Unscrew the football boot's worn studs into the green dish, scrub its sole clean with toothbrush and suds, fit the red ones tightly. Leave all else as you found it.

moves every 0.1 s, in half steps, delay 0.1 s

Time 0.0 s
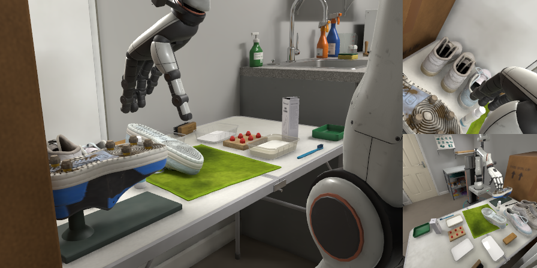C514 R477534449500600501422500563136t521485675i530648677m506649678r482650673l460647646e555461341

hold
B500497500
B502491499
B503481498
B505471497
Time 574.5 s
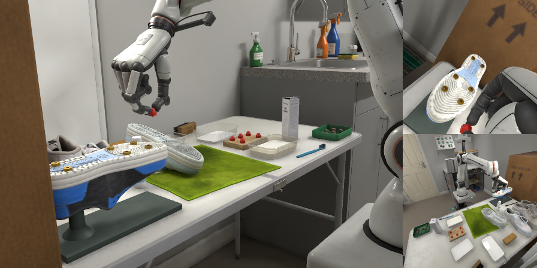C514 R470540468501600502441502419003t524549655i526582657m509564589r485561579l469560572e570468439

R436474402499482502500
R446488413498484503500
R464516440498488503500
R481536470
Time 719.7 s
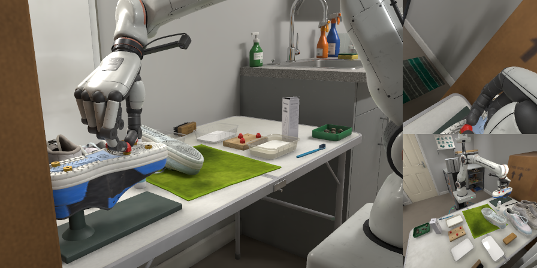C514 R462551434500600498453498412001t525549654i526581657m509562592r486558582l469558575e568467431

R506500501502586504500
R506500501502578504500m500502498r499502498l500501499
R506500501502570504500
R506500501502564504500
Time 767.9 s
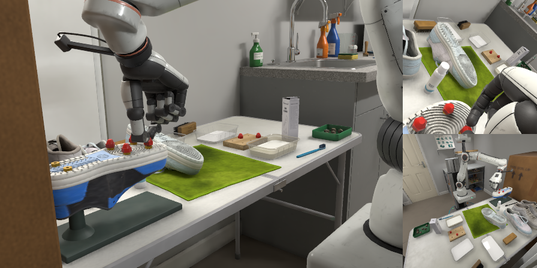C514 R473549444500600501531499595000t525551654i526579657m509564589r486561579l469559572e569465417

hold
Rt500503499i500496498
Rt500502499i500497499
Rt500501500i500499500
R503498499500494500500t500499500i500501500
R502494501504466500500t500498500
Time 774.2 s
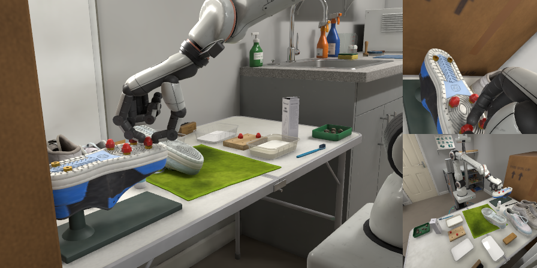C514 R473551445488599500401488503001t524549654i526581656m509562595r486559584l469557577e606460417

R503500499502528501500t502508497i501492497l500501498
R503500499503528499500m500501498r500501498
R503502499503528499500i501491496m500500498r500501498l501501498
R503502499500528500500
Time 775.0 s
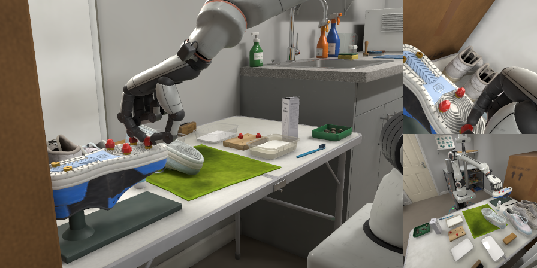C514 R473551445489599506412488546002t524549655i526581657m509564590r485561580l468559573e610461418

R504502498502556501500
R503502499501566498500
R501502498501574498500
R502500497501580498500
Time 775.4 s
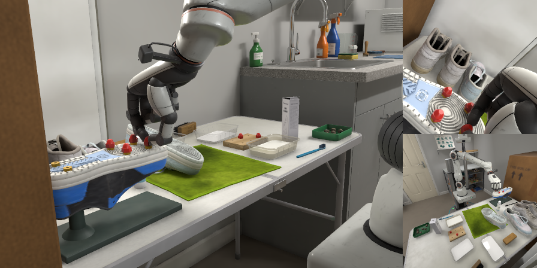C514 R473551444492599510440488579002t525549655i526581657m509564589r485561580l468559573e603460419

R502500497501586498500
R499502497501586498500
R499502497501584498500
R499502497499576497500
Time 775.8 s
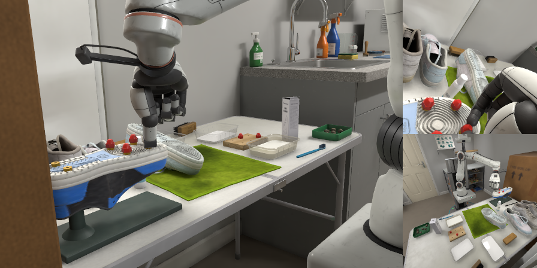C514 R474551444499599513506487599002t524549655i526581657m509564589r485561580l468559573e576463416

R501502498499548497500
R500502500
hold
hold
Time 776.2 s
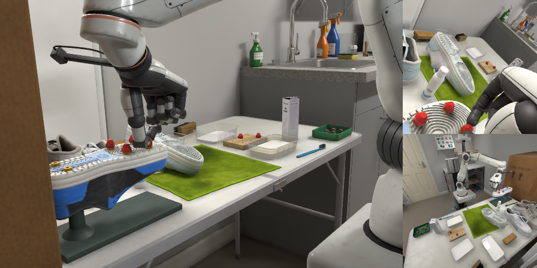C514 R474551444503599513527487595002t524549655i526581657m509564589r485561580l468559573e568466415

R502500501t501505498i501496498
R502498501498496499500t500501500i500499500
R501494503498468499500t500499500i500501500
R502488504500438500500t500498500i500502500
R505488503500420500500t500498500i499503500
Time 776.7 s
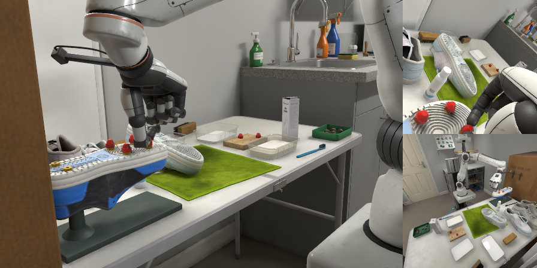C514 R474551444502599512517487598003t524548655i526581657m509564589r485561580l468559573e571465415

R503494502499416502500t500497500i499503500
R503498502499414502500t500497500i499505500m500499506r500497504l501498503
R503498502499416502500t500499500m500498510r501496505l501498504
R503498502499424502500m500498510r500498508l501498508
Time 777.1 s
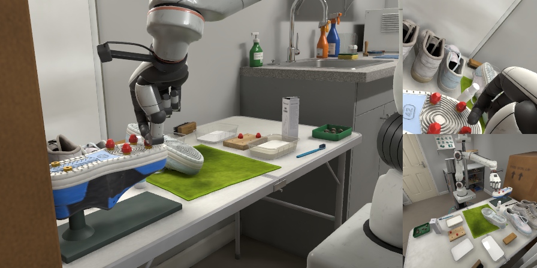C514 R473550445496599512457488589008t524545655i525585657m509563591r485560581l469558574e593460419

R502498501498428503500m500500504r500499505l501499506
R502496501498436503500m500500503r500500503l500500504
R502496504498450503500m500500503r500500503l501500502
R501496503498458503500r500500503l501500502
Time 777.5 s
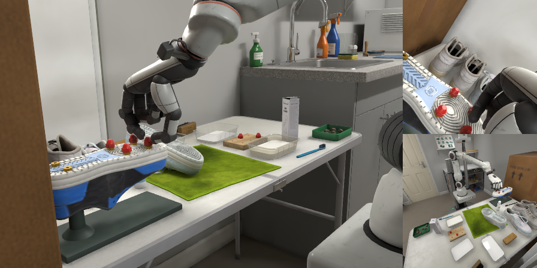C514 R473550444491599508417488554009t524545655i525588657m509561600r486557589l469556581e608461419

R501498503499464502500m500500503r500500503l501500502
R501496503499470502500m500501503r500500503l500499502
R501498503499472502500
R501498503499472502500
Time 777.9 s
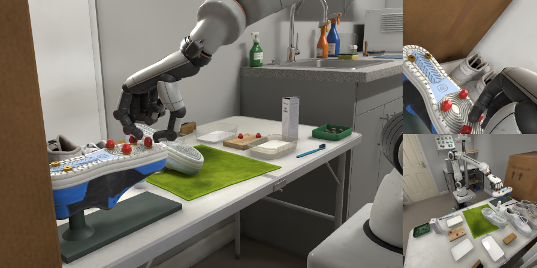C514 R473550444489599505405488529008t524545655i525588657m509561604r486557592l469556584e610461417

R501498503497472501500l501500500
R499498502497472501500
R500500500497470501500
R502500501498466499500
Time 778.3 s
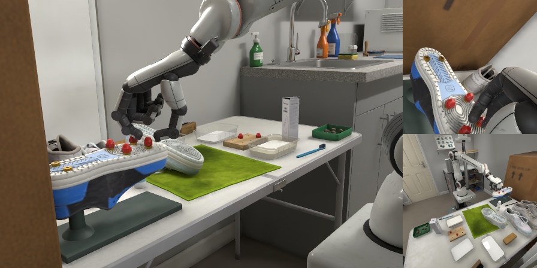C514 R473550445488599502401488509009t524545655i525588657m509562605r486557593l470555585e608461416

R499498502500462500500
R499498502499454502500
R500500500497448501500
R500498500496440500500
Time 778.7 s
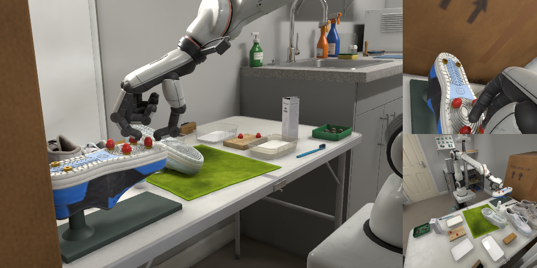C514 R472550445488599500403488479009t524545655i525588657m509562605r486557593l470555585e602460418

R500500500497430498500
R497500501498422499500
R498500499499414497500
R501502498498408496500
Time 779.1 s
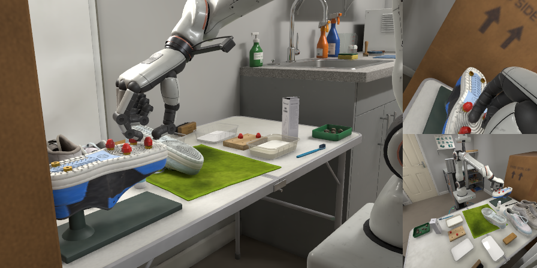C514 R472550444490599494426488434009t524545655i525588657m509562605r486557593l470555585e587461426

R500508500496406495500
R500510500497414493500
R501510498499424494500
R501506498499448494500
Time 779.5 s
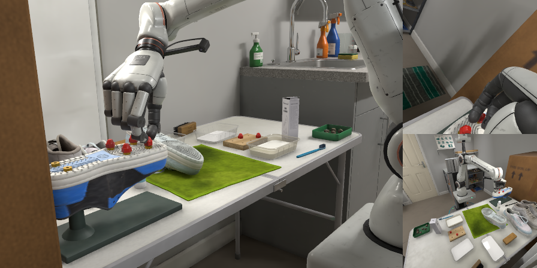C514 R472551443497599489491489401009t524545655i525588657m509562605r486557593l470555585e560472439

R503502499499478494500
R504500500
hold
R503500499501500498500
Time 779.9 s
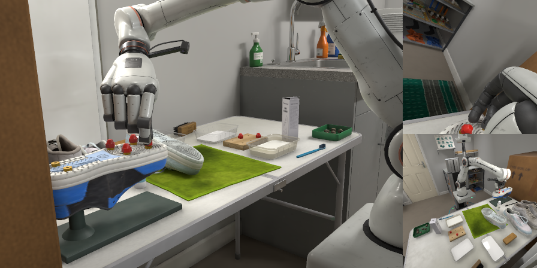C514 R472551443500599488507488401009t524545655i525588657m509562605r486557594l470555585e556474440

hold
hold
R504498500
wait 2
R503498499t500501499i500499499
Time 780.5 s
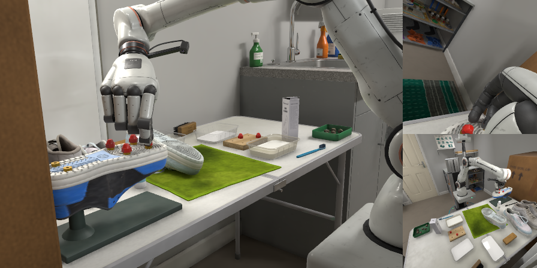C514 R472552443501599489507489401008t524545655i525588657m509562605r486557594l470555585e556474440

Rt500505499i501494499
hold
Rt501500500
Rt500498500i500495500
Rt500501499i500499499
Rt500504498i500497498m500500497r500500498l500500498
R503498502500518500500m500500496r500500496l500500497
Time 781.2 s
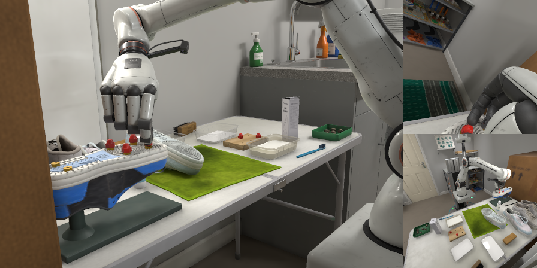C514 R472552443501599489507489401004t524546655i526582657m509562605r486557594l470555585e556474440

R503498502500546500500t501504499m500500495r500500496l501500496
R505498503501570503500m500500496r500501497l501501497
R505498503501584503500r500501497l500501498
R506498501501590503500t501504499i500496499m500500498l500501498
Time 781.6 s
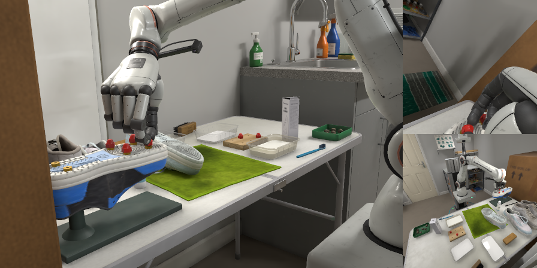C514 R472552443498599489477489403003t524548654i526582656m509562600r486557589l470556580e565469437

R506498501502590504500t501504499m500500497r500501497l500501498
R506498501502588504500t502505498i501496499l500501498
R506498501502584504500t502506498i501495499m500501497r499501497l500501498
R507500500502574504500t502507497i501494498m500501497r499501497l501500498
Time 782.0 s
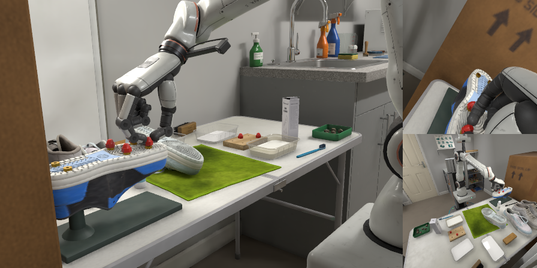C514 R472552444492599493417489445002t524548654i526581656m510562596r486559586l469558578e591461423

R507500500502564504500t502508497m500501497l501500498
R507500500503556502500i501493497m500500497r500501497l501501498
R506500499503548502500t501509496i501492496l500501498
R506500499502542501500m500500498r500502498l500501498
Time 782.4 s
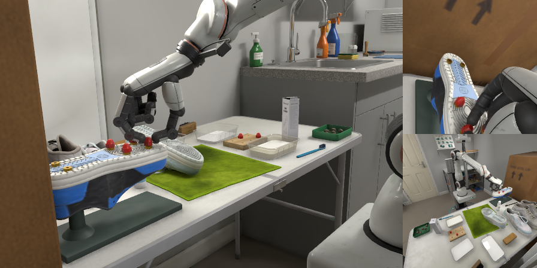C514 R472551444489599498402489483002t524549655i526581656m510563592r486559583l469558575e602460418

R504500500502536501500
R504500500502532501500t502508496m500501498r500501498l500500499
R504500500502528501500
R504500500502526501500
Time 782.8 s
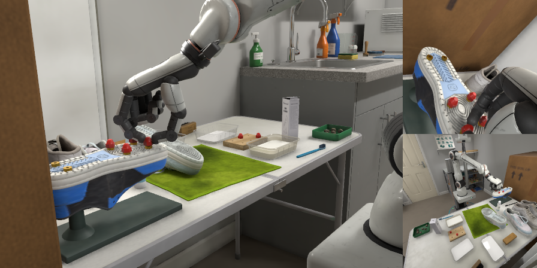C514 R473551445488599502402488514002t524549654i526581656m510564590r486561580l469559573e609461417

R504500500503526499500
R504500500501528498500
R506500499500530500500
R506502499500532500500
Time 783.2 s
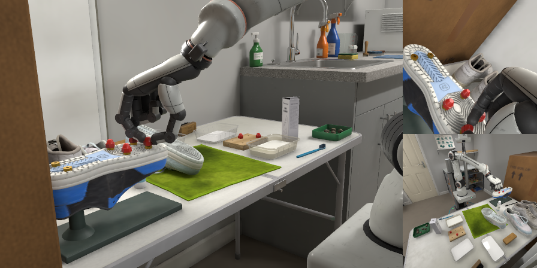C514 R473551444489599504407488534002t524549655i526581656m510564589r486561580l468559573e610461417

R506502499501536498500
R503502499501544498500
R503502499501556498500
R504500498503568499500
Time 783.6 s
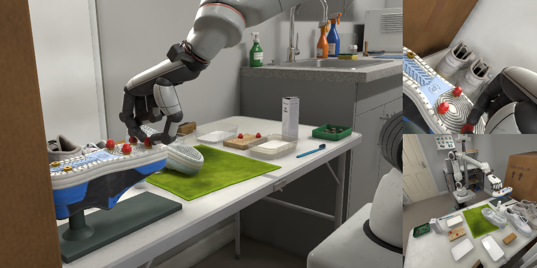C514 R473551444490599507418488556002t524549654i526582656m510564589r486561580l468559573e608461419

R504500498503574499500
R504500498503582499500
R503500499501586498500
R501500498501586498500
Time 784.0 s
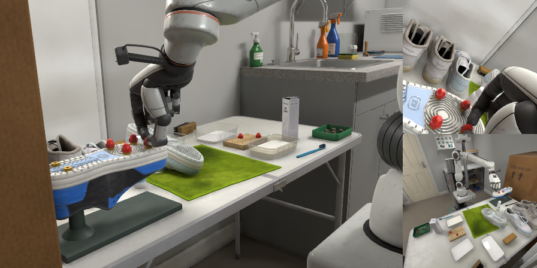C514 R474551444495599512468487594002t525549654i526581656m510564589r486561580l468559573e587461418

R501500498501582498500
R501500498499576497500
R501500498499548497500
hold
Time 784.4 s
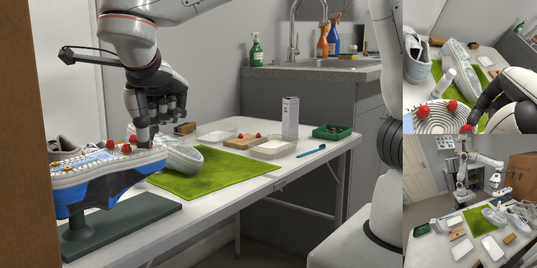C514 R474551444502599513519487597002t525549654i526581656m510564589r486561580l468559573e571465415

R503500499500504500500
Rt500508497i501493497l501501499
Rt500505498i501496498m500500499
Rt500503499i500497499
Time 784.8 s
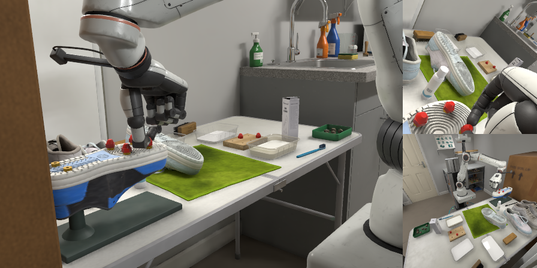C514 R474551444503599513527487595002t525549654i526581656m510564589r486561580l469560572e567466415

Rt500501500i500499500m499500500l500499500
R502498501500496500500t500499500i500501500m500500501l500499501
R503492502500470500500
R503488502500440500500t500497500i500502500
R505488503500420500500t500497500i500503500
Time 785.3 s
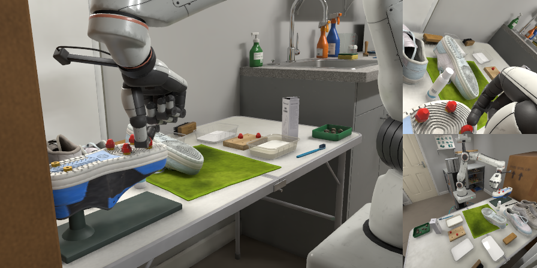C514 R474551444502599513512487598004t525548655i526582657m510564589r486561579l468559573e570465415

R502494504499414502500t500497500i499506500m500498507r500498506l501497503
R502496504499414502500t500499500m499499508r500498505l501497505
R503496502499416502500m499500508r500498509l501498508
R503496502498422503500m500500508
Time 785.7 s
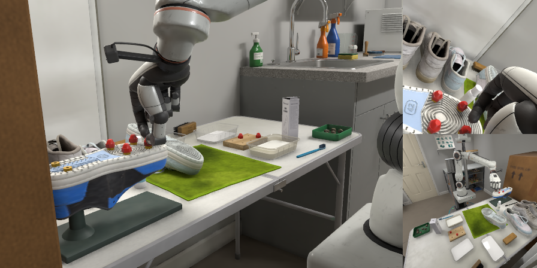C514 R474550444496599512452488587009t525545655i525588657m509563597r486559585l469556577e593460419

R501496503498428503500m500500503r500499507l501500505
R501496503498436503500m500500503r500500503
R501496503498448503500m500500503r500500503l501500502
R501494503498458503500r500499502
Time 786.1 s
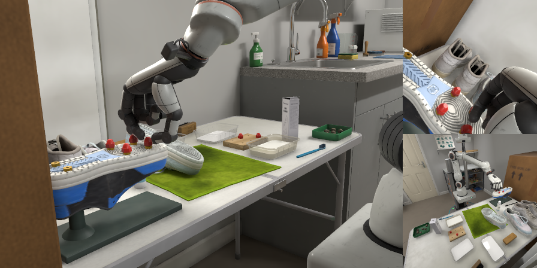C514 R473550444491599507415489552009t525545655i525589657m509562602r486558592l470556583e608461419

R501496503499464502500m500500503l500500501
R500496504499468502500
R500498504498470503500
R501498503498472503500
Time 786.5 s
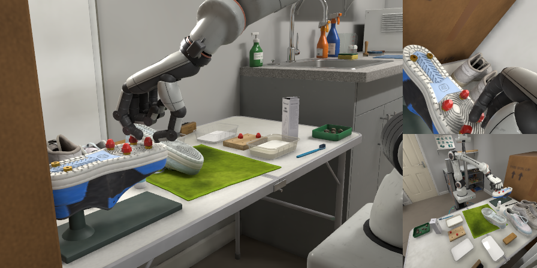C514 R473550444489599504404489527009t525545655i525589657m509562605r486557594l469556584e610461417

R502498501499474502500
R501496503500472500500
R501498503500470500500
R499498502497466501500
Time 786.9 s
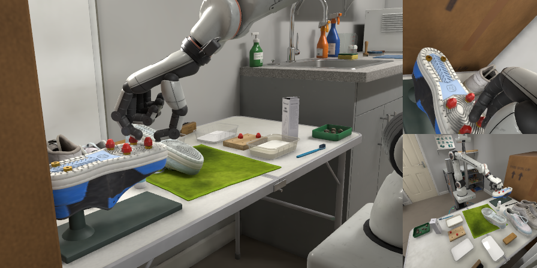C514 R473550445488599503401488506009t525545655i525589657m509562605r486557594l469556584e608461416

R500500500497462501500
R499498502497456501500
R499498502498448499500
R499498502500440500500
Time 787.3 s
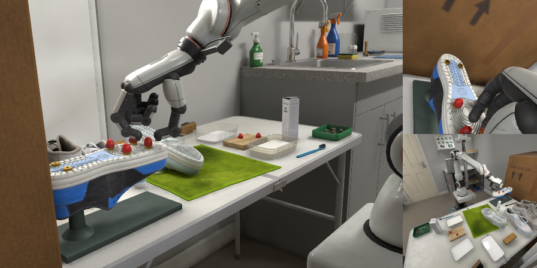C514 R472550444489599498405489471009t525545655i525589657m509562605r486557594l469556584e599460419

R500500500498432499500
R500500500497422498500
R499502502497414498500
R500504500497408498500
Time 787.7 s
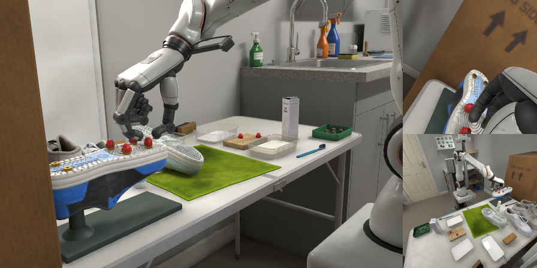C514 R472550444491599492437488424009t525545655i525589657m509562605r486557594l469556584e582462429

R500506500498406496500
R501508498499412494500
R501510498499424494500
R501508498500444496500
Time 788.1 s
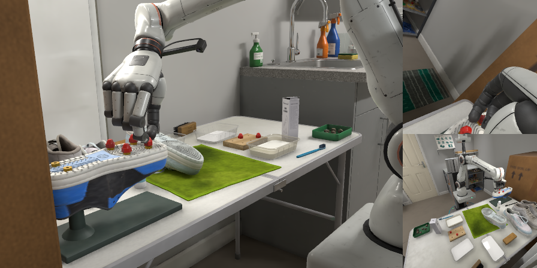C514 R472551443498599489496489401009t525545655i525589657m509562605r486557594l469556584e560471438

R503504499500474496500
hold
hold
R502500501
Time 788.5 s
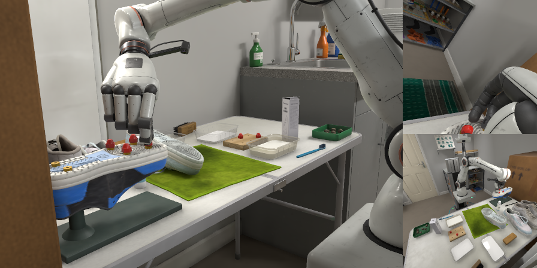C514 R472552443500599489507489401009t525545655i525589657m509562605r486557594l469556584e556474439

Rt500505500i501495500
hold
Ri501495500
Rt499498500i500495500
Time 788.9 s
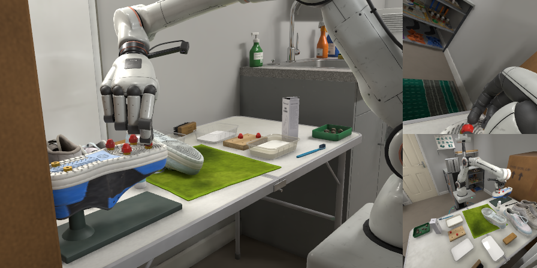C514 R472552443501599489507489401003t525548655i526583657m509562605r486557594l469556584e556474440

Rt500498500i500495500
Rt500501499i500498499
Rt501505498i501498498m500500497r500501497l501500498
Rm500500495r500500496l501500497
R503498502500516500500t500505498i500496498r500500496l501500496
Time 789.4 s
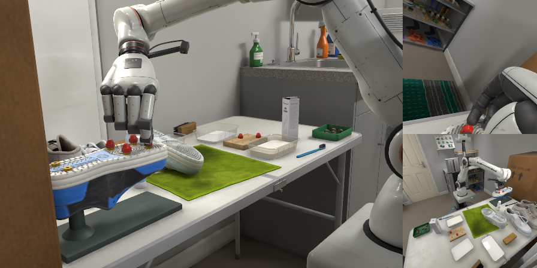C514 R472552443501599489507489401004t525547655i526582657m509562605r486557593l470556584e556474440

R504498500500544500500i500496499m500500496r500501496l500501497
R506500501502568501500t500505499
R505500503501582503500m500500498
R505500503501588503500r499501499l500500499
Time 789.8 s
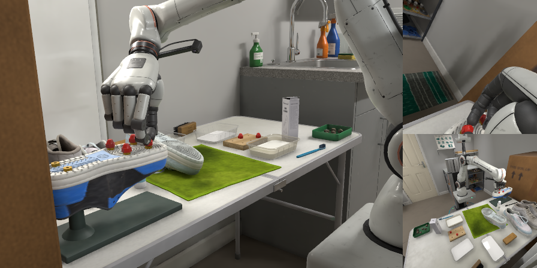C514 R472552443499599489478489403003t523548654i526581656m509562599r486558588l470557580e565469437

R506500501501592503500
R506500501502588504500
R506500501502582504500
R507500500502576504500
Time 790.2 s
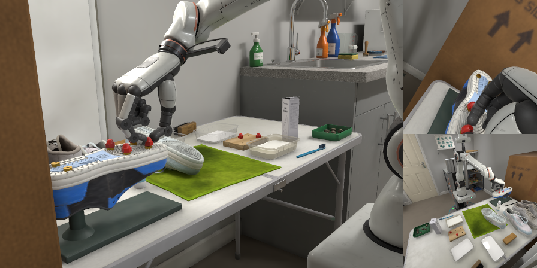C514 R472551444492599492423489437002t523548655i526581656m509562598r486559587l469557579e586461427

R507500500502568504500
R506500499503556502500
R506502499503548502500
R506502499502542501500
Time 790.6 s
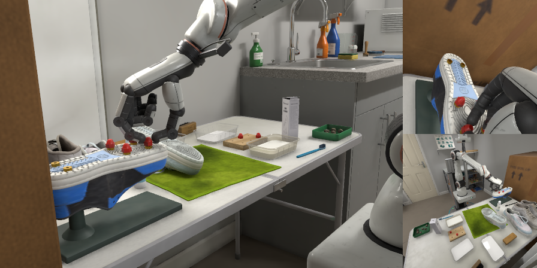C514 R472551444489599498402489483001t523549655i526581657m509562598r486559587l469557579e602460418

R504502500502536501500t503504498i501496498m500500498r500500498l501500499
R504502500502530501500t502504498i501495498l501501498
R503502499502528501500t502505498m500500497r500501498
R504502498503528499500i501494498r500501498l500501498
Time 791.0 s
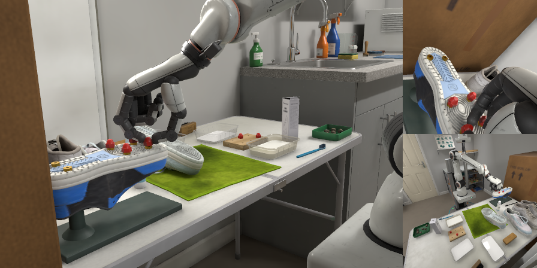C514 R473551445488599501401488511001t524550654i526582657m509562597r486558586l469557578e608461417

R504502498503526499500t502506497i501494497m500501498r500501498
R504502498500526500500
R503502499500530500500t502507497i501492497m500501497r500501498l501500498
R503502499501532498500
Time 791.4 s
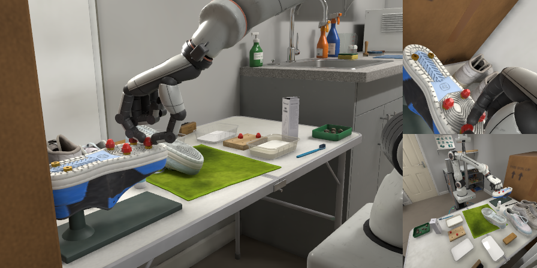C514 R473551445488599504406487530001t524550654i526582657m509563594r486559584l469558576e610461417

R504502498501536498500t502508496i501491496m500500497r500501497l500501498
R504502498501544498500
R504502498503556499500
R504502498503566499500m500501499r499501498l500500499
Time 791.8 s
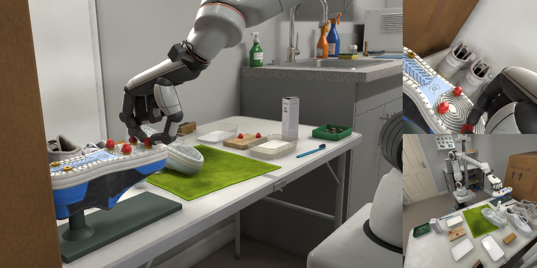C514 R473551444490599507421488560002t524550655i526582657m509563591r486561581l469559573e606460419

R504500498503574499500
R503500499501580498500
R501500498500584500500
R502500497501588498500
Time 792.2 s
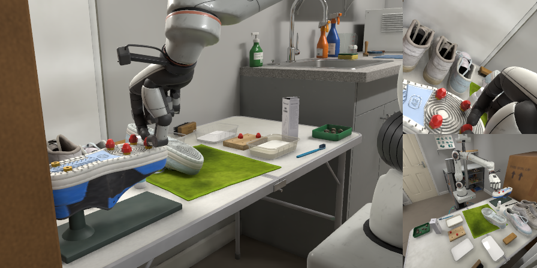C514 R474551444495599512466487593002t525549655i526581657m509564590r485561579l468559572e588461418

R501500498501584498500
R501502498499578497500
R501502498499550497500
R501502498501520498500
